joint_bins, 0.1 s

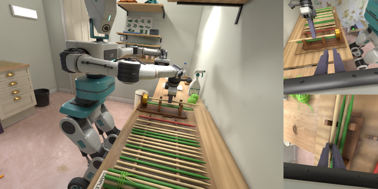R joints 91 17 -95 71 -69 61 -131, 547 48 103, 2 50 -87, 0 -87 -50, 11. L joints 104 75 -104 87 -32 81 -84, 441 282 217, -2 -82 -58, -100 3 0, 16. Torso joints 303. Base. Camera 495 -810 467, -16 91 -38, 98 20 8

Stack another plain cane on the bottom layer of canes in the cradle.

126 128 127 128 127 127 128 16 128 128 128 128 128 128 128 32 128 128 128 128
